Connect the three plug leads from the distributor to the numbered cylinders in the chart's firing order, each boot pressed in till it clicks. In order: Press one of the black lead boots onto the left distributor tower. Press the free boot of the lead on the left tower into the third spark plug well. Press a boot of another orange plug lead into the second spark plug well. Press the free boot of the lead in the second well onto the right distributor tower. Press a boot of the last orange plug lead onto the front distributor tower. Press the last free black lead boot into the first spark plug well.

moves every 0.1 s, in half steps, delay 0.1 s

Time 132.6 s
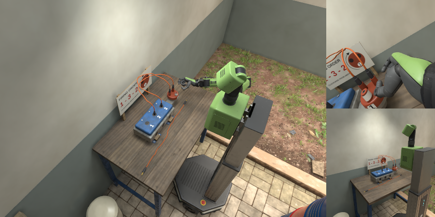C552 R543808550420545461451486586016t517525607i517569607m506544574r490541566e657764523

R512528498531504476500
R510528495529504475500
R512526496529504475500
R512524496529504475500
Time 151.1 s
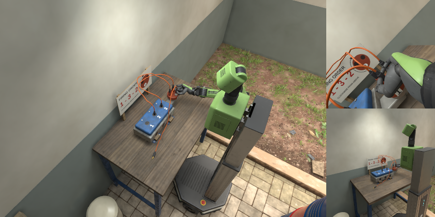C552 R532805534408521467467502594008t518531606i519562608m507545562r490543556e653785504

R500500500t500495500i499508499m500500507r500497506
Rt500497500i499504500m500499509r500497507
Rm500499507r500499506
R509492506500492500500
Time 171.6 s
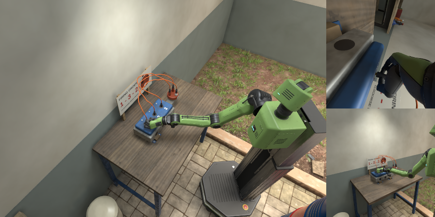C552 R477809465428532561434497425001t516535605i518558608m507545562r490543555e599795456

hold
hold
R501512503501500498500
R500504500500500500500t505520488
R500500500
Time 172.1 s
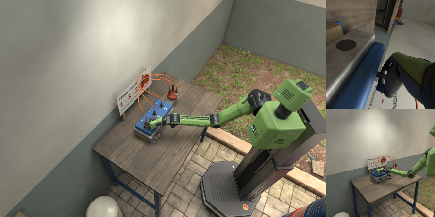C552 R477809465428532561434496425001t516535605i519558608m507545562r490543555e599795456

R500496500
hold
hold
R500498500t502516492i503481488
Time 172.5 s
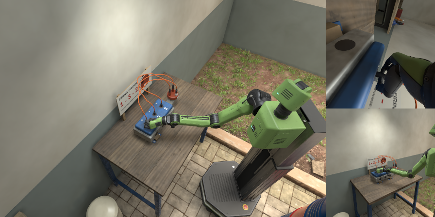C552 R477809465428532561434497425002t518535605i519558608m507545562r490543555e600795456

R500500500500500500500t501506498i501493497
Rt500499500i499500500
R500502500t500498500i499502500
Rt500497501i500502500
R501500498t500496500i500503499
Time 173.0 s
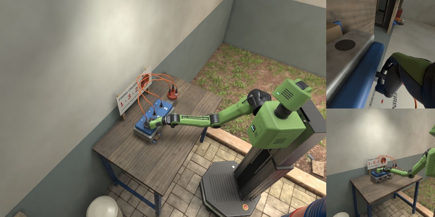C552 R477809465428532561435497425006t518532606i518561609m507545562r490543555e600795456

R511496489500498500500t499490500i499510499m500499505r500498504
R525490480t499493500i499509499m500498507r500497506
R541480467500496500500t499497500i499505500m500498507r500497507
R549470457499494502500m500500506r500499506
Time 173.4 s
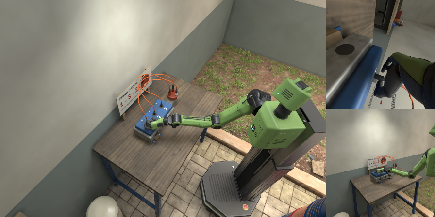C552 R482807461427533560436497423017t517524606i517570608m507543569r490540561e604798455

R555460453497494507500t500501500i500499500m500500505r500500505
R558450450495494513500t500495500i500504500
R560448453491494518500t498488505i498512505
R556452455488494519500t498487508i498513508
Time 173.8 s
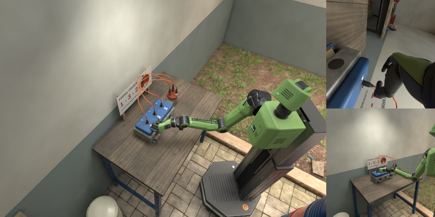C552 R494797450421528555441488420024t516519608i516575610m507543574r490540566e615803450

R546462464489496517500i498510507
R534470473490498513500t499496503
R518484486t500498502i500501501
R507494494497500503500
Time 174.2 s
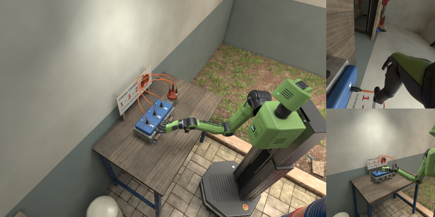C552 R501790444418524551444478420038t515510614i515585617m507543574r490540566e622806446

hold
R500502500500500500500
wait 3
R500502500
hold
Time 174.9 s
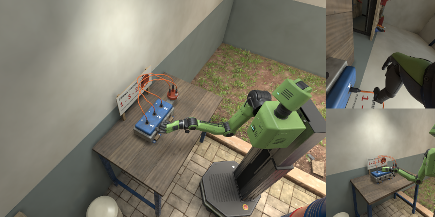C552 R501791444418524551444477420039t515510615i515585617m507543574r490540566e622806446

hold
hold
hold
hold
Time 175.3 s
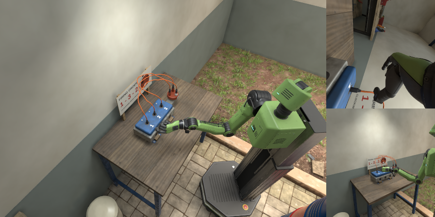C552 R501791444418524551444477420039t515510615i515585617m507543574r490540566e622806446

hold
hold
hold
hold
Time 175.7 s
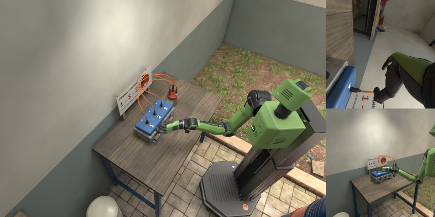C552 R501791444418524551444477420039t515510615i515585617m507543574r490540566e622806446

done
